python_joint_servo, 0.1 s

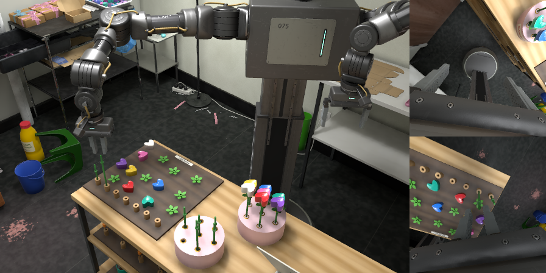R joints 107 75 -123 78 -75 8 -88, 415 -660 202, 0 1 -100, 0 -100 -1, 22. L joints 128 14 -120 136 -51 12 -153, 364 130 321, 0 0 -100, 0 -100 0, 110. Torso joints 889. Camera 1430 -232 1043, -80 -6 -60, -7 100 0
right.servo_j([1.874, 1.314, -2.155, 1.356, -1.305, 0.142, -1.533])
right.gripper.move(0.022)
left.servo_j([2.228, 0.250, -2.098, 2.380, -0.891, 0.217, -2.678])
left.gripper.move(0.110)
torso.move(0.889)

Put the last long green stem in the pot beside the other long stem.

right.servo_j([1.858, 1.317, -2.158, 1.349, -1.287, 0.138, -1.541])
right.gripper.move(0.023)
left.servo_j([2.229, 0.250, -2.098, 2.381, -0.891, 0.216, -2.677])
